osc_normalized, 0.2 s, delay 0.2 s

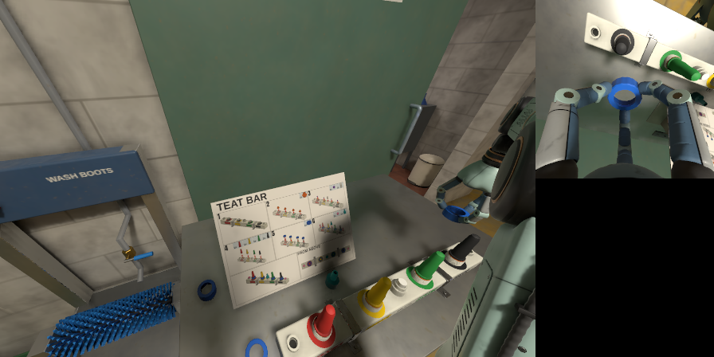R 216 -441 223, 0 0 -100, 18 98 0, 44, tips 0 -29 146, 25 15 146, -27 16 146. Base. Camera 71 179 574, 77 -29 -56, -36 -93 0

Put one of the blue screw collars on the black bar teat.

[-0.078, -0.035, -0.058, 0.000, 0.001, 0.063, 0.59, 0.000, 0.000, 0.000, 0.000, 0.000, 0.000, 0.000, 0.000, 0.000, 0.000, 0.000, 0.000]
